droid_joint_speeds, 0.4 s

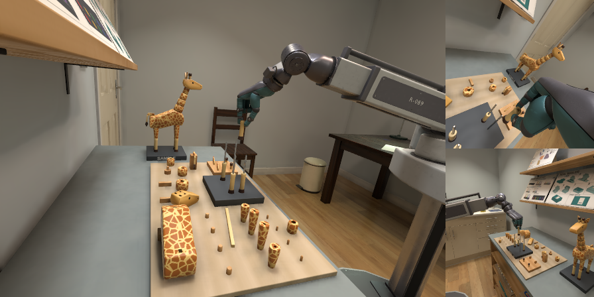R joints -8 103 78 -26 -72 50, 703 22 237, 10 5 -99, 77 -64 4, 0, tips 15 35 122, 16 62 122, 7 33 78, -8 29 70, -17 31 62. Torso joints 609. Camera 732 745 354, 4 -96 -28, -99 -7 10

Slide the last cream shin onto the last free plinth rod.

[-0.01, -0.04, 0.036, -0.01, -0.01, 0.03, 1.00, 0.000, 0.000, 0.000, 0.000, 0.000, 0.000, 0.000, 0.000, 0.000, 0.000, 0.000, 0.000, 0.000, 0.000, 0.000, 0.000]
